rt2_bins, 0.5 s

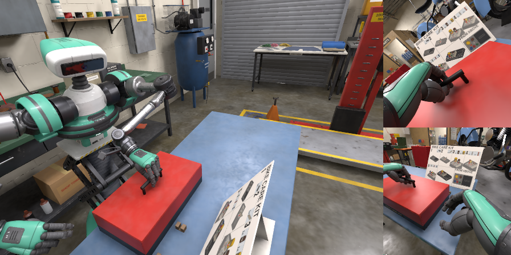R 451 -370 140, -3 63 -78, 95 26 18, 20, tips 15 29 124, 23 65 125, 7 64 125, -10 40 66, -21 39 60. L 525 -83 115, 39 -4 -92, -92 -4 -39, 0, tips 15 -53 119, 22 -53 125, 5 -40 118, -10 -43 56, -22 -42 51. Base. Camera 983 -445 663, -51 70 -49, 82 56 -5

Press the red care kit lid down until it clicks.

0 128 128 128 128 128 128 200 128 128 128 128 128 128 128 128 128 128 128 128 128 128 128 129 128 124 128 128 128 254 124 146 137 130 112 134 128 124 129 128 128 128 128 128 128 128 128 128
